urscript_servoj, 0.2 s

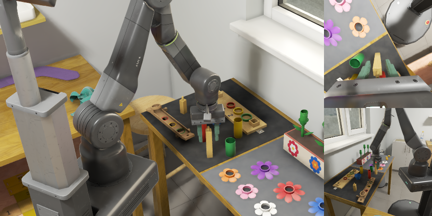R joints 23 41 111 0 28 -55, 374 -208 826, 0 0 -100, -53 85 0, 44. Torso joints 454. Base. Camera -939 -897 1966, 69 46 -56, 50 -86 -9
servoj([0.4092, 0.7153, 1.9373, -0.0029, 0.4897, -0.9653])
rq_move(154)
set_torso([0.454])
set_base([0.000, 0.000, 0.0000])

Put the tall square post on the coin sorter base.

servoj([0.4111, 0.7432, 1.9389, -0.0033, 0.4577, -0.9668])
